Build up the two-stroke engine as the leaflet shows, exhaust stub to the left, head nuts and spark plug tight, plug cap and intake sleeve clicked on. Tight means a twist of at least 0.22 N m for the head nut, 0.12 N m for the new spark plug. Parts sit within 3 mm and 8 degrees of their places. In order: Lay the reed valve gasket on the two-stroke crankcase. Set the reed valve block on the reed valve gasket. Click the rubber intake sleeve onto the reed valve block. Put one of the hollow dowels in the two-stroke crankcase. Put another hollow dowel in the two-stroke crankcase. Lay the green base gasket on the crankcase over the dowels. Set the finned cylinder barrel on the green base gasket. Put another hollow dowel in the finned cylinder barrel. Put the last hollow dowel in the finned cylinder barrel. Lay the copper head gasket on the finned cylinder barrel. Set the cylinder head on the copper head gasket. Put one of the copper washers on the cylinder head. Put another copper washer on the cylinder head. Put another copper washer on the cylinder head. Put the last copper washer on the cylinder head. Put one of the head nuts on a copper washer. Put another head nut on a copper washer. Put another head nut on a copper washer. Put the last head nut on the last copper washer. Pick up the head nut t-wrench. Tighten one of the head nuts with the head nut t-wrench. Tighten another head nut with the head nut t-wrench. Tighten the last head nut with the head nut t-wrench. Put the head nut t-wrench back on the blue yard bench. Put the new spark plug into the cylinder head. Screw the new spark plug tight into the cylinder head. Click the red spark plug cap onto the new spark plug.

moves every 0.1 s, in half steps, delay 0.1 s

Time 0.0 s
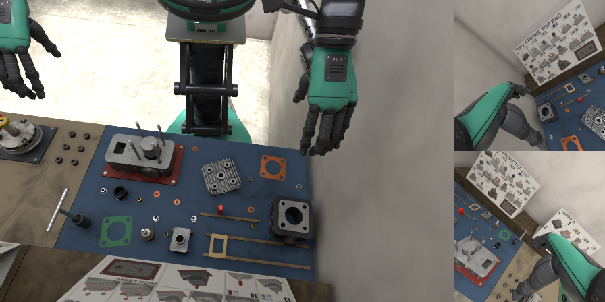C561 R409597345500600499501499400096t515488623i521606624m504606625r487607622l472604602e362566440 L537592314499600499499501600096t515512623i521394624m504394625r487393622l472396602e567610382

hold
L500502500
L500510502
L498524504502500500500
L497540508504500500500e495530511
L496554514506500501500e492542517
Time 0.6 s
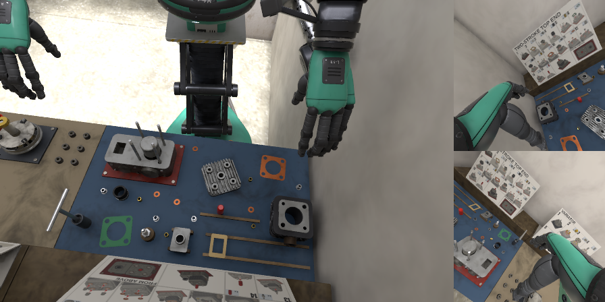C561 R409597345500600499501499400096t515488623i521606624m504606625r487607622l472604602e362566440 L537596315499600500499500600096t515512623i521394624m504394625r487393622l472396602e567614384

L496568518508500501500e491552525
L495580524508500501500e490560533
L496592532510498501500e491568543
L499600540510496501500e489572553
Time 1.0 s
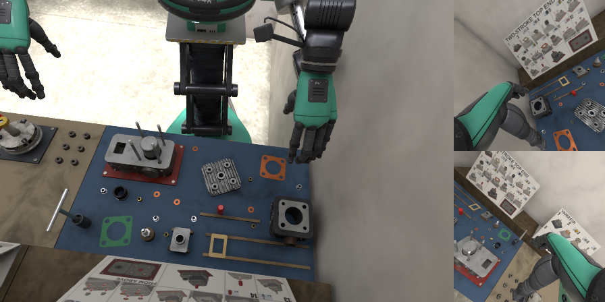C561 R409597345500600499501499400096t515488623i521606624m504606625r487607622l472604602e362566440 L536612319498600506499494600096t515512623i521394624m504394625r487393622l472396602e565627391

L500604548512496500500e488574563
L503606559514496500500e487572573
L506604567514494502500e486570581
L509602576514492502500e487564591
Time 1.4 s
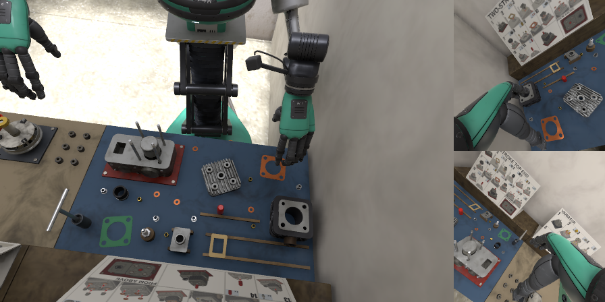C561 R409597345500600499501499400096t515488623i521606624m504606625r487607622l472604602e362566440 L537634331497599514495486599096t515512623i521394624m504394625r487393622l472396602e562642406

L510598582514492500500e486558597
L513588588514492498500e486548599
L517580591516490498500e485538601
L519570591514490498500e488528599
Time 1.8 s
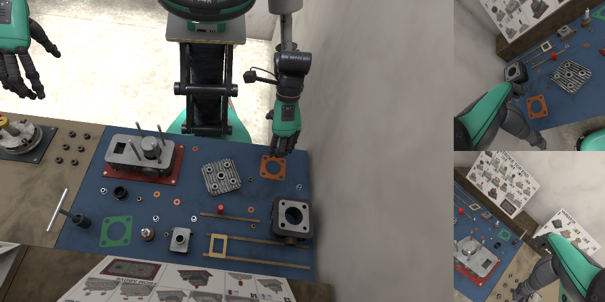C561 R409598345500600500501500400096t515488623i521606624m504606625r487607622l472604602e362566440 L539654349496597524489476596096t515512623i521394624m504394625r487393622l472396602e559653428

L519560589515490496500e488520597
L519552587515490496500e489512589
L520540579513490496500e490504581
L517532571511492495500e491500571
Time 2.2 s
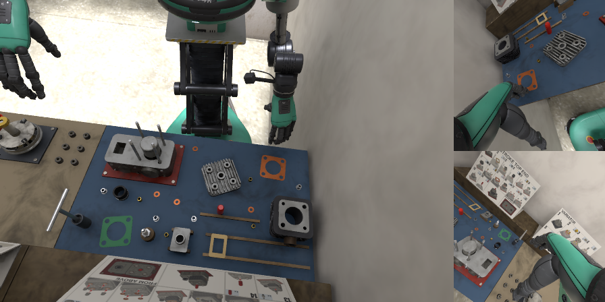C561 R409597345500600499501499400096t515488623i521606624m504606625r487607622l472604602e362566440 L544667368495594533481467592096t515512623i521394624m504394625r487393622l472396602e556656448

L517524561511492495500e493496560
L514518550509494495500e494496548
L509510537506496497500
L505506523504498499500
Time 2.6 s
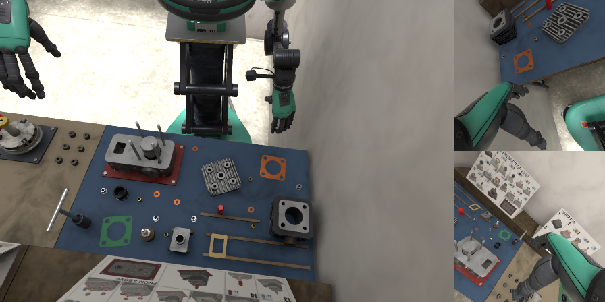C561 R409598345500600499501499400096t515488623i521606624m504606625r487607622l472604602e362566440 L547672381496592538475462589096t515512623i521394624m504394625r487393622l472396602e555655459

R500498500 L503502510
hold
hold
hold
L500504502
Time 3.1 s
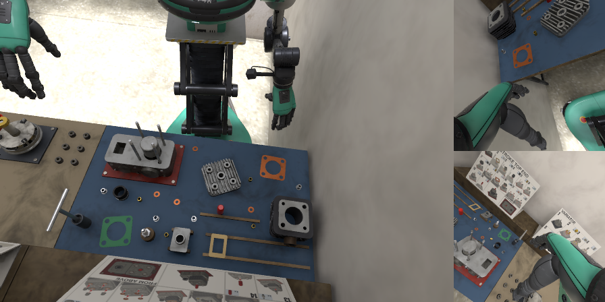C561 R409597345500600499501499400096t515488623i521606624m504606625r487607622l472604602e362566440 L547672383496592540474461588096t515512623i521394624m504394625r487393622l472396602e555655460

L499520508502498500500
L498544520506494503500
L494574535509490505500
L491598555513486508500e491478573
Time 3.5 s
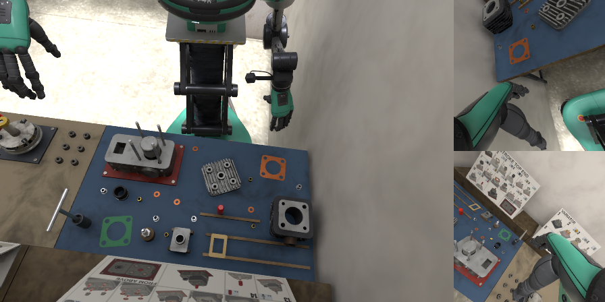C561 R409597345500600499501499400096t515488623i521606624m504606625r487607622l472604602e362566440 L547681387493590543471457585096t515512623i521394624m504394625r487393622l472396602e553654467

L490614579515484508500e493468586
L491622602517482506500e490458594
L489620620517480506500e488448593
L488608629517478506500e487442587
